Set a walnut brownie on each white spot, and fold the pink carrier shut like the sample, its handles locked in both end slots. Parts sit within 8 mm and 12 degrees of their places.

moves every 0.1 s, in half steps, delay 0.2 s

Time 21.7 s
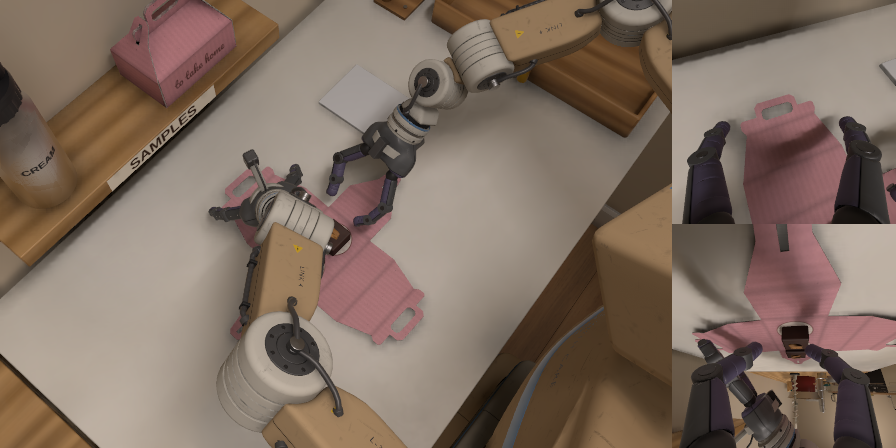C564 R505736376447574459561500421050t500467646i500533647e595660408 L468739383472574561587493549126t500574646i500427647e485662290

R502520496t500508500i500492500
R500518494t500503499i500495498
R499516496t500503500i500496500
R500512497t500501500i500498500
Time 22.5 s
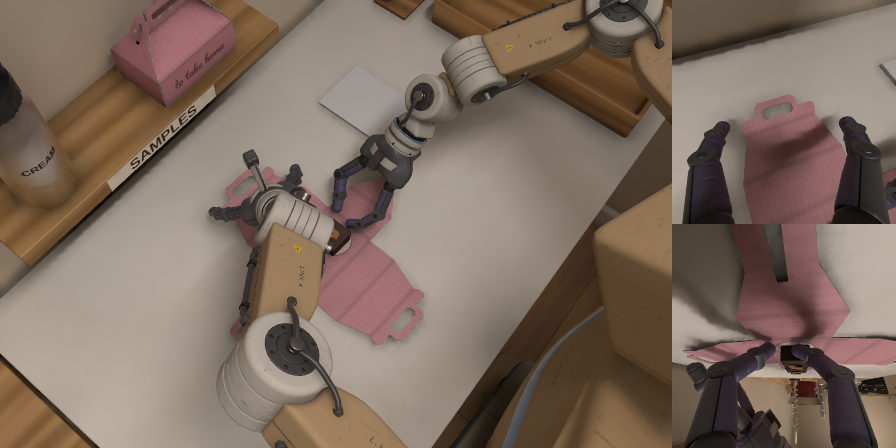C564 R505744375447574459561500421017t500482645i500516646e593665407 L468739383472574561587493549126t500574646i500427647e485662290

R503506497i500496499
Rt500502499i500496499
R503506495
Rt500502499
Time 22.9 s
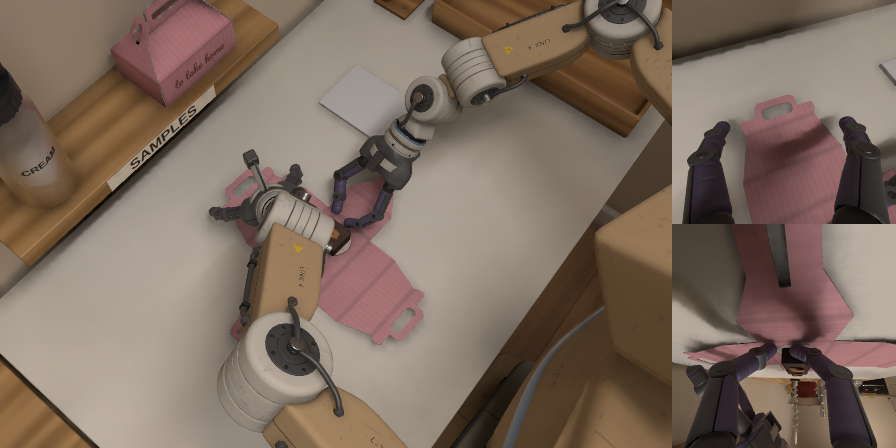C564 R505745375447574459561501421013t500484645i500514646e593666407 L469739383471574561587493549126t500574646i500427647e485662290

Rt500502500
R505506496 L503498497
R505508496 L503508497
Rt500502500 L502520499
Rt500500501i500504501 L503520500
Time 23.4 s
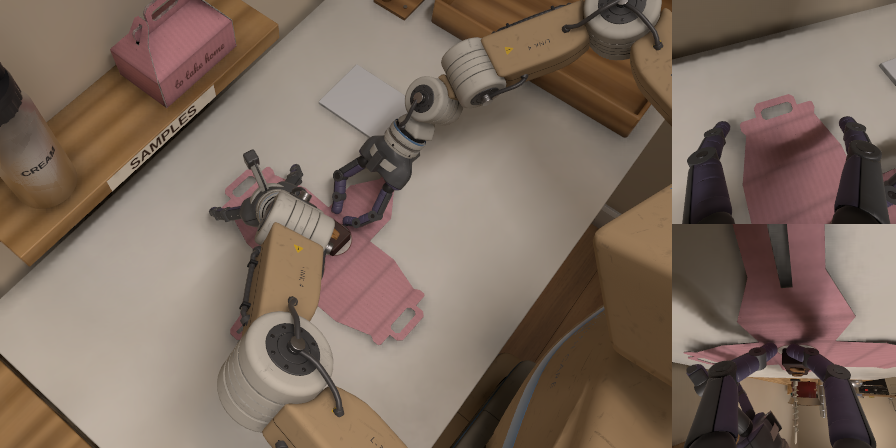C564 R504745376446574459561501421010t500484645i500511645e593666407 L469739383472574561587493549126t500574646i500427647e485662290

Ri500504502 L507514502
R505510493t500500502 L508504504503500497500
Ri500503501 L505496503508500494500
L502486499517500486500
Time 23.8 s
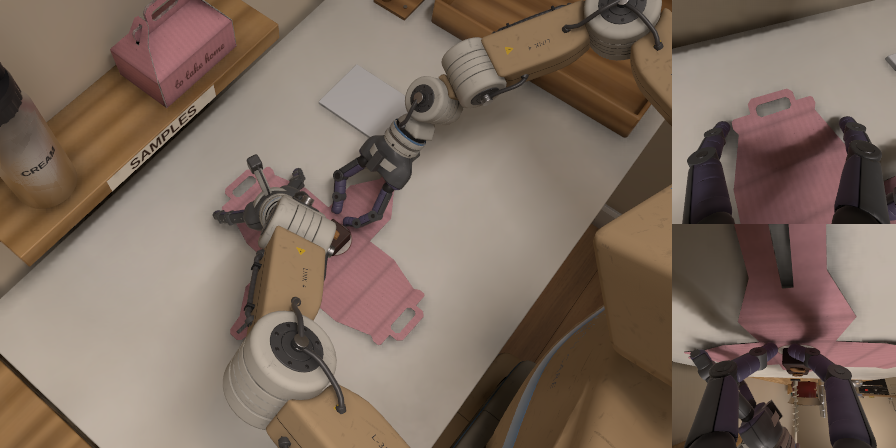C564 R504745376446574459561501421011t500485645i500512646e593666407 L470744384472574561587493549126t500574646i500427647e486665291

Rt500499501i500504501 L499478496525500477500
L495476491528500474500
R505510493499500496500 L494476490529500473500i500503501
L492478491529500473500
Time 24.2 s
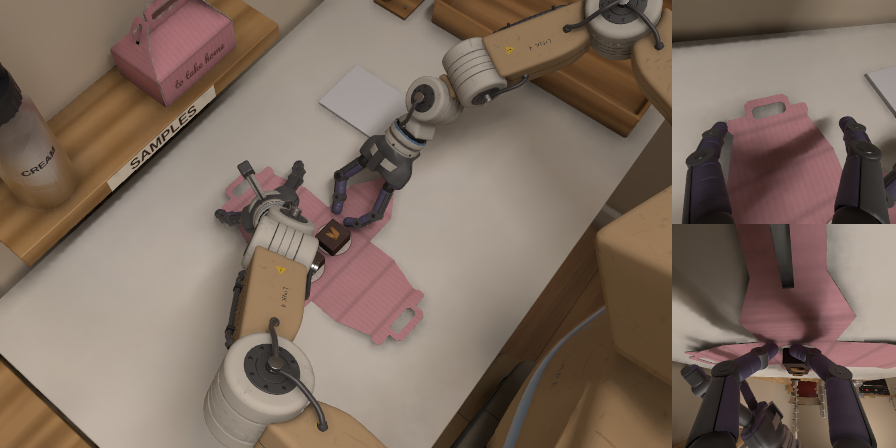C564 R504744376446574459561501421012t500485646i500514646e593666407 L470740384480568570584476548126t500574646i500425646e481666286

Ri500503501 L492480491529502473500
L494480490529502473500i500503501
Rt500498501 L493482488531500474500
L493482488531500474500i500503501
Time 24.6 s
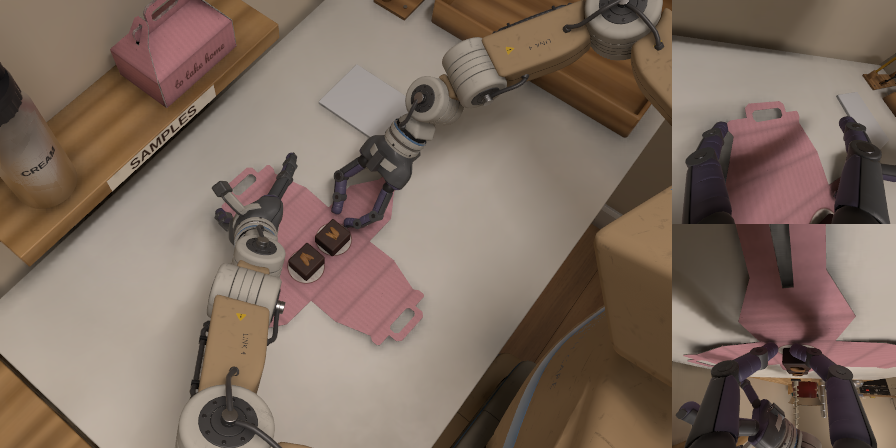C564 R504744376446574460561501421013t500485646i500515646e593666407 L468736383492555583577451540126t500574646i500426646e472671274

Ri500503502 L491484486528502474500i500503501
L494484490526502475500i500503501
L498484494523500481500
R503512495 L506482500515500487500
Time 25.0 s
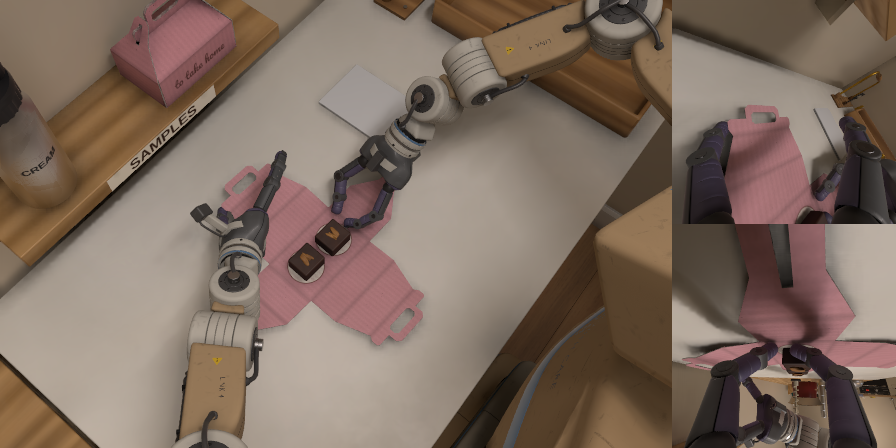C564 R505744376446574459561501421013t500485646i500515646e593666407 L467732381501537593566430527126t500574646i500427647e468680265

L508476504508500488500
L514456501494498487500
Ri500504502 L516432497480498483500i500501501
L518424490473498481500
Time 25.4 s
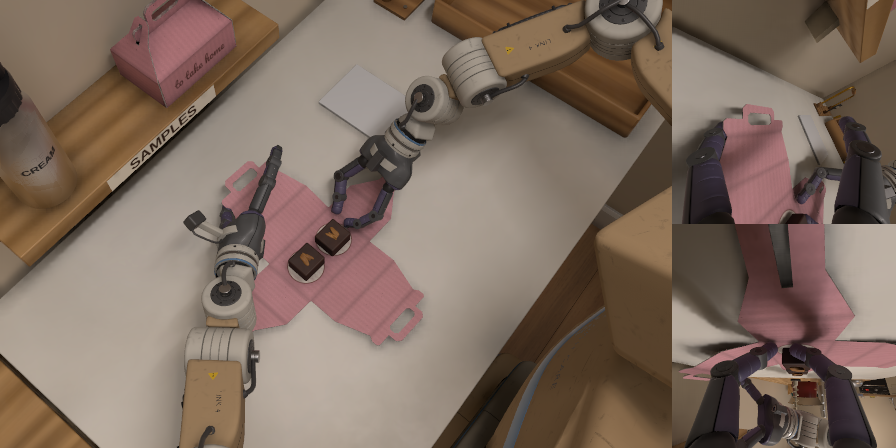C564 R505744376446574459561501421013t500485646i500514647e593666407 L468728381504528596557421521126t500574646i500428647e468685262

L521428485471498478500e500414506
Ri500505501 L524438482468496477500
L528450477468496477500
L532458473468496477500i500501500
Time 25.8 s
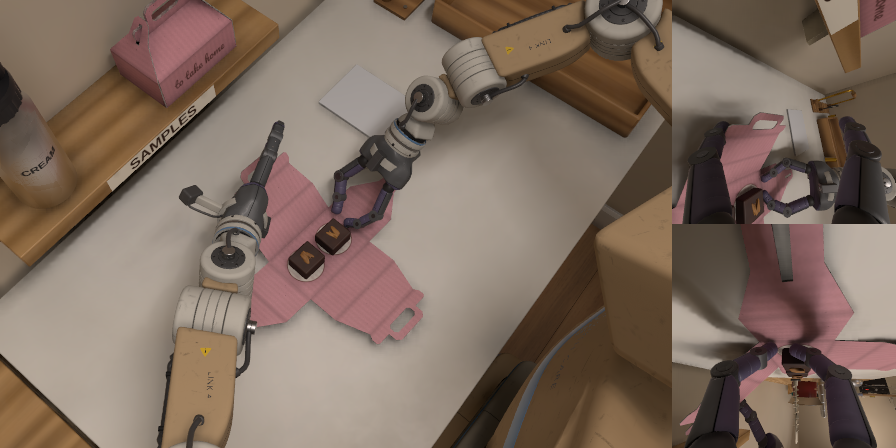C564 R505744376446574459561500421013t500484646i500514647e593666407 L472713379508545589544418538126t500574646i500427647e466668261

L538470471469498479500
L543478467469498479500
Ri500504502 L544490463470498480500
L543500464478498487500
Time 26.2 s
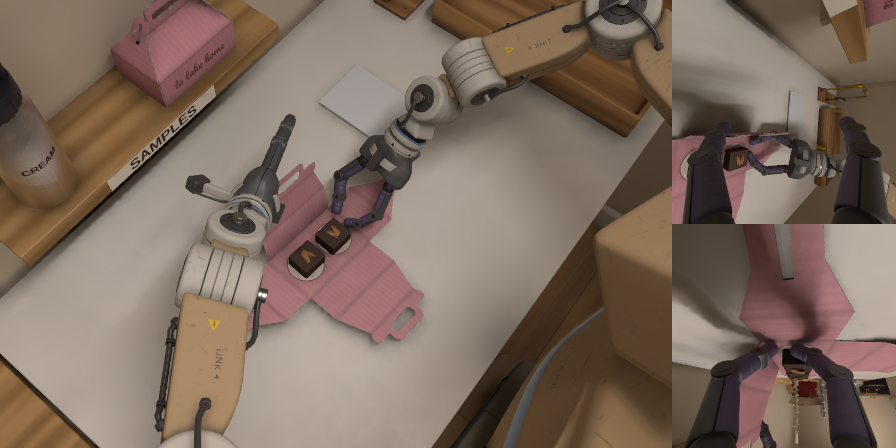C564 R504744376446574459561501421014t500485646i500515646e593666407 L479706373515562577529423557126t500574646i500428647e469656262

L539506465488500492500
Ri500504502 L523506468
Rt500497501 L510504468i500499500
L497500469497502500500
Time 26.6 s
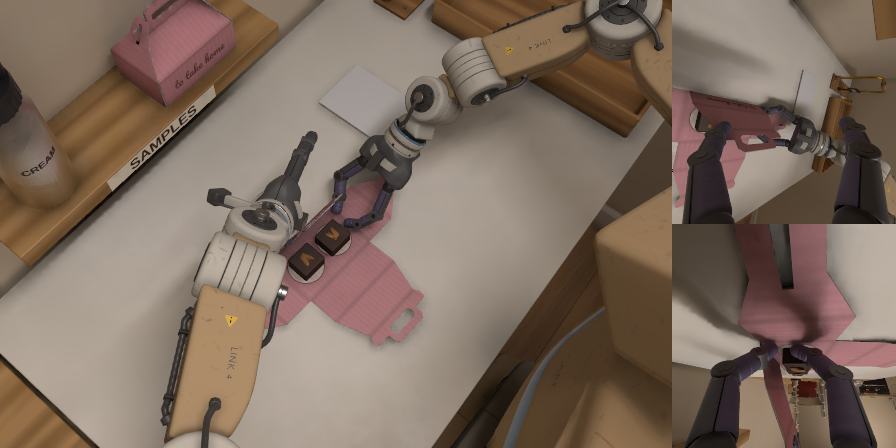C564 R504744376446574459561501421014t500485646i500515646e593666407 L488707365520571568522429567126t500574646i500428647e470651262

L492500465494506502500
L516508460486516509500i500499499
L549518459479524512500
L566522458478526514500e519468526
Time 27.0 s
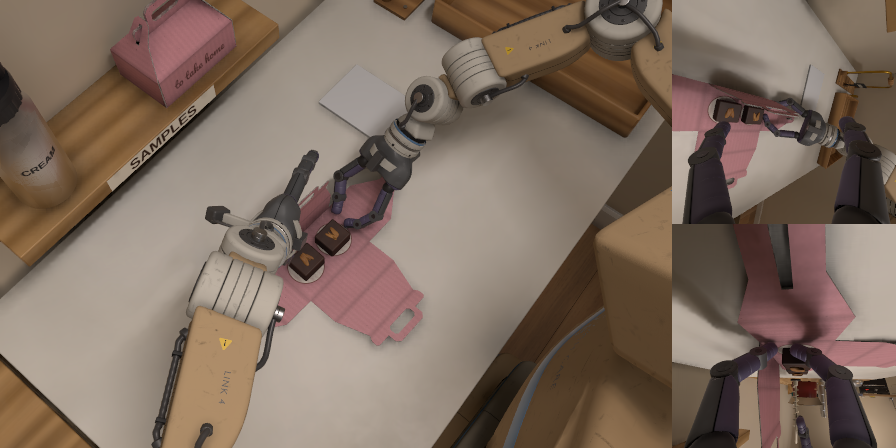C564 R504744375446574459561501421014t500484646i500515646e593666407 L488708358521573565525432569126t500574646i500427647e468651257

L566524455478526514500
L565526453476528515500
Rt500498501 L565530453476528515500
L565534453478526514500
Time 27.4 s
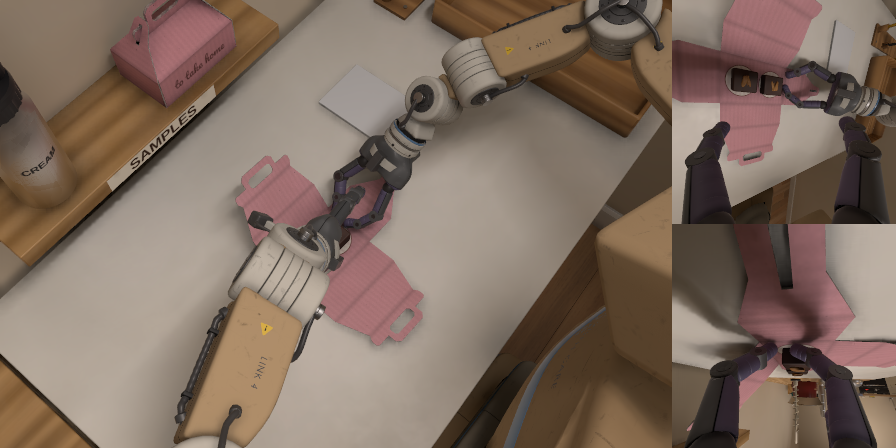C564 R504744375446574459561501421014t500484646i500515646e593666407 L501714348524585547545447572126t500574646i500427646e471645260

L562540456479524512500
L559548458482522513500
L557556460483520511500
Ri500505502 L556560464482518510500
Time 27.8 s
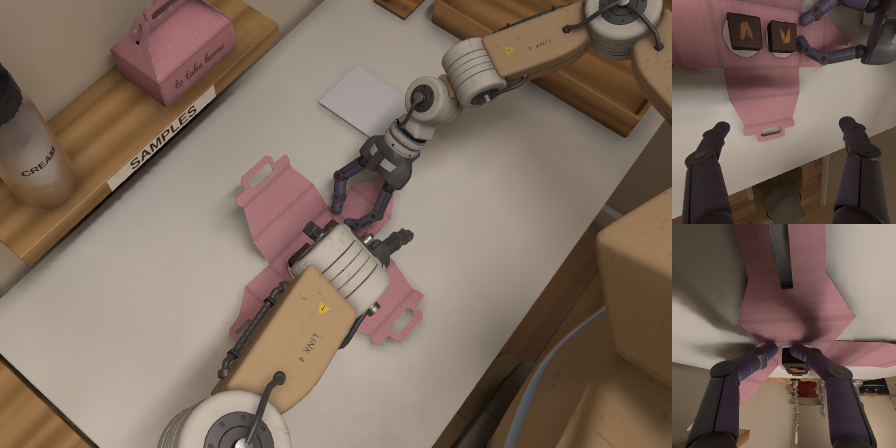C564 R504744375446574459561501421014t500484646i500515646e593666407 L515722338521593528564465568126t500574646i500427646e476641269

L551560465484518509500
L532536479491512505500
L511510491
hold
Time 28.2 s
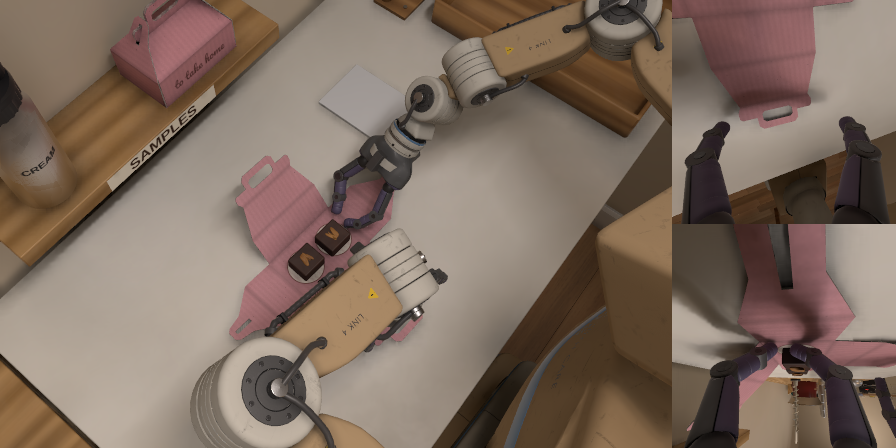C564 R504744375446574459561501421014t500484646i500515646e593666407 L526735330517597515575477562126t500574646i500427646e482644280

hold
Ri500506503
hold
L500498500
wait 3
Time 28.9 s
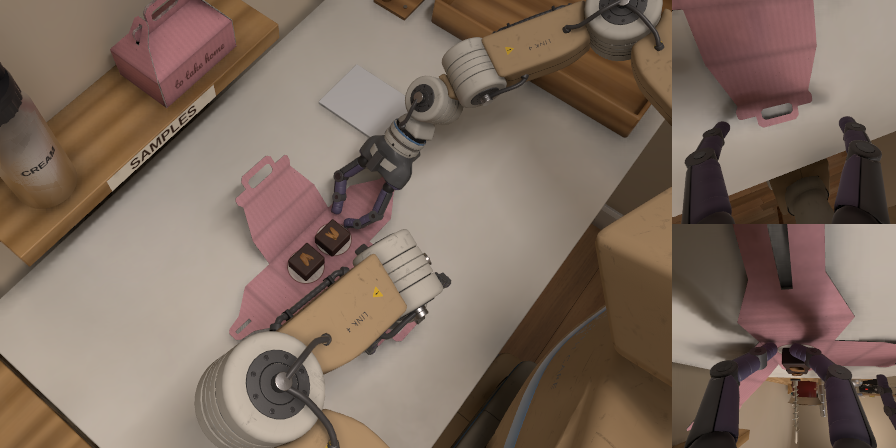C564 R505744375446574459561500421014t500484646i500514647e593666407 L526736330517597514575477562126t500574646i500427646e483645281

R503510495 L500510497e505502506
L500522497
Rt500499501i500507502 L501522502
L505514503
L507504505503500497500
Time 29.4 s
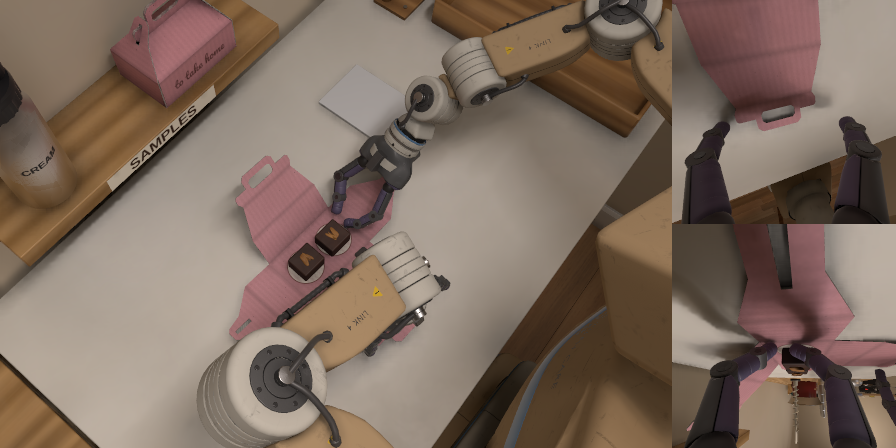C564 R505744375447574459561500421014t500484646i500514647e593666407 L527739330517597514575478562126t500574646i500427646e483645282

L505496503508500494500
R503508495 L500486497518500485500
L494478490526500478500
L491476486529500473500i500501501
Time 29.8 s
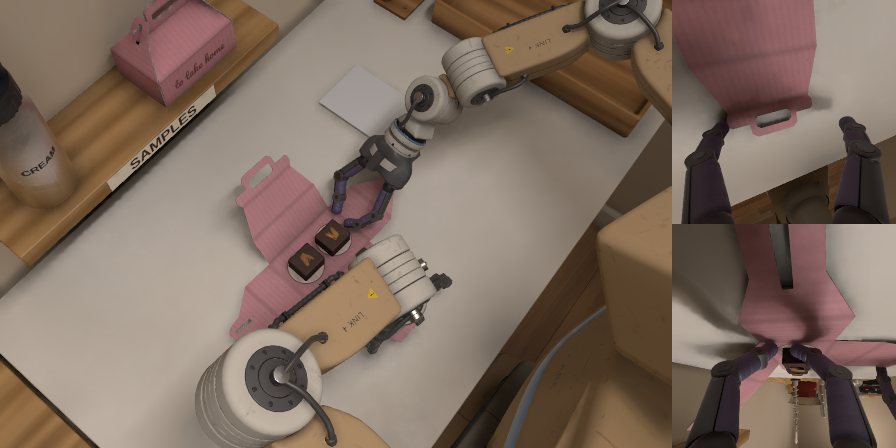C564 R505744376446574459561501421014t500485646i500515647e593666407 L528740332521596518574473561126t500574646i500426646e482648282

L490478488529500473500
L490478488529502473500
L488480486529502473500i500502501
L490482485529500473500
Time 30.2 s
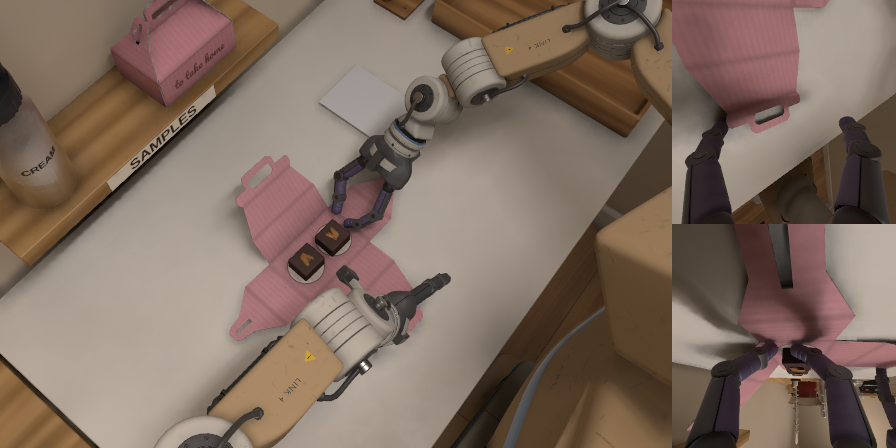C564 R504744375447574459561501421014t500485646i500515647e593666407 L526735330538585537567447552126t500574646i500425646e470654265

L490484485529500473500i500503501
L487486485528500471500
Rt500498500 L487488485527500473500i500503501
L492488491525500477500i500503501
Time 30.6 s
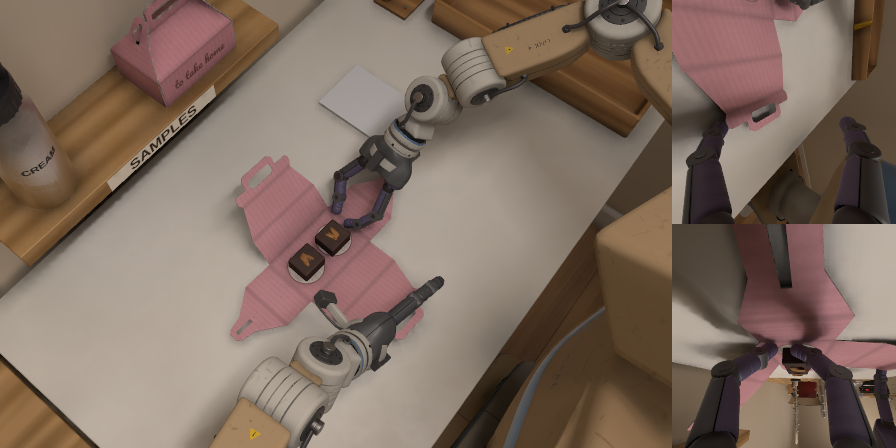C564 R504744375447574459561501421014t500485646i500515647e593666407 L524731327553565554554425538126t500574646i500426646e463666244

L497488497521500482500
L501482507511498485500
L499476514503494487500i500502501
L491466521491486486500e498482507
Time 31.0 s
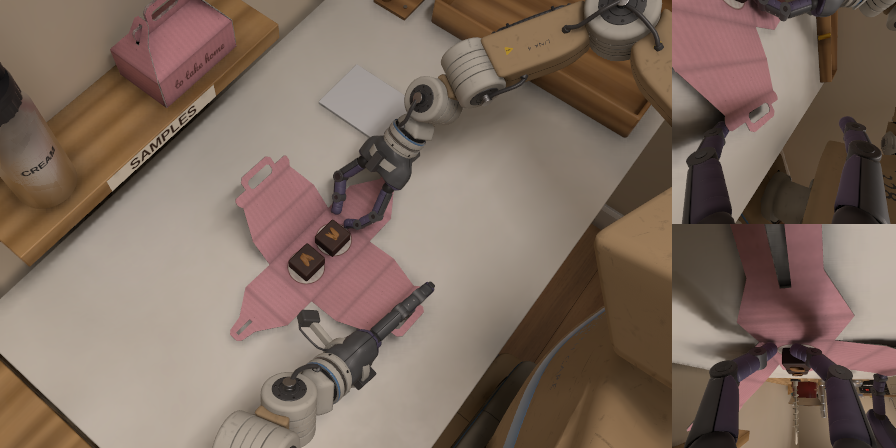C564 R504744375447574459561500421014t500484646i500515647e593666407 L522728326562546563541412525126t500574646i500427647e463675231

R505508496 L481458527482478484500
Ri500507502 L476460531479474484500
Rt500499501 L473464530477474482500
L472468529477474482500
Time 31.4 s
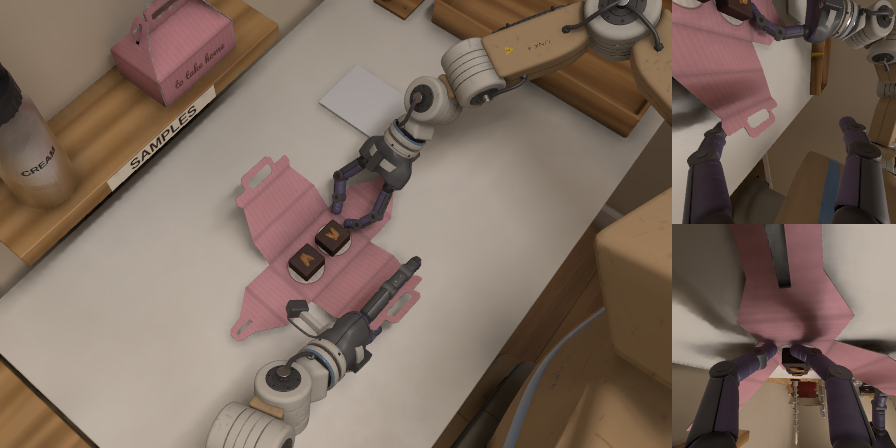C564 R504744375447574459561500421014t500484646i500515646e593666407 L519721331559545567527411536126t500574646i500428647e463673231

L469470529477474485500i500501500
L466474528477474485500
L465478530476474484500
L465482530476474484500
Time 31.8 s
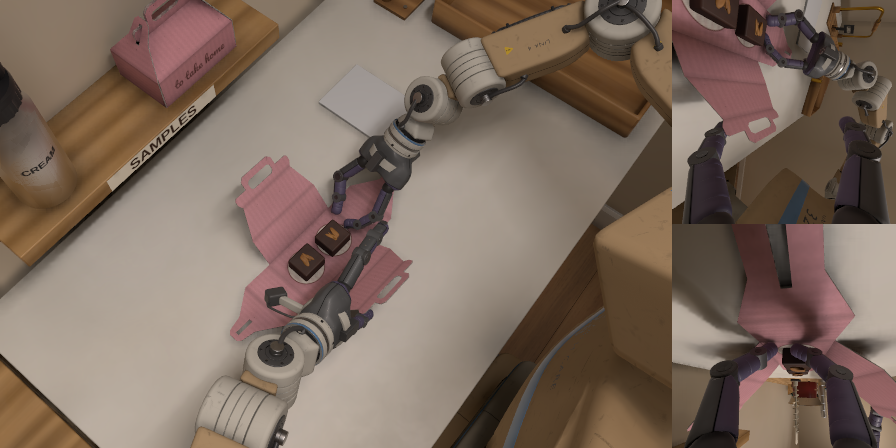C564 R504744375447574459561500421014t500484646i500515646e593666407 L512714338551550570507417555126t500574646i500428647e463668234

L463484531476472484500i500499500
Ri500506502 L460486531479472484500
L459492529479474484500
L461496528476474484500
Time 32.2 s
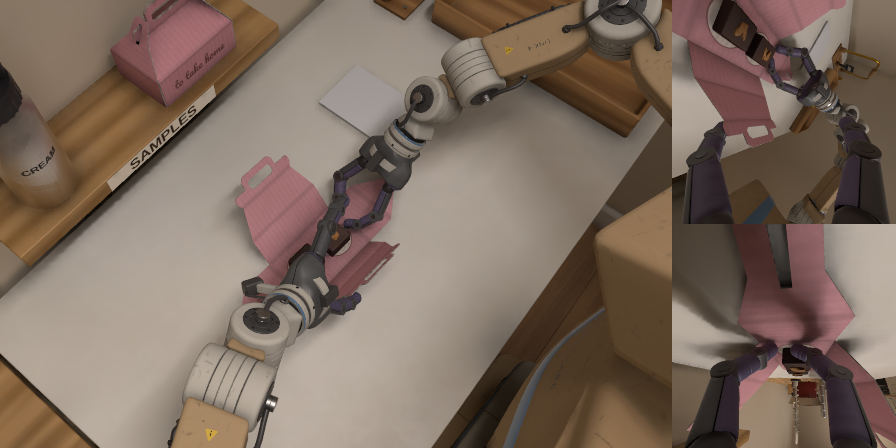C564 R504744375447574459561500421014t500485646i500515646e593666407 L503711345544556570484428568126t500574646i500427647e463663240

L461498528476474484500
L459502526477474485500e508480538
L458506525477474485500e508482538
L457508526477472485500e508490540
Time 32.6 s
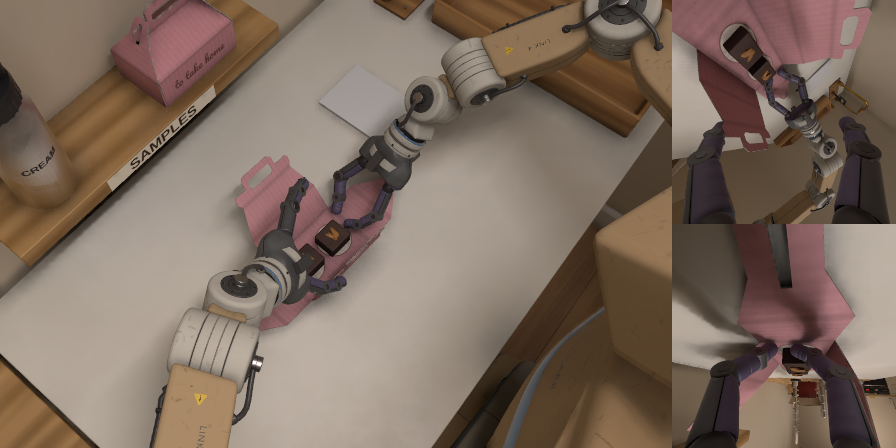C564 R504744375447574459561500421014t500485646i500515646e593666407 L494711351539563567462445574126t500574646i500426647e464661246

L458514525477474485500
L455520527477474485500i500502501
L450526531476474484500
L453528529476478481500
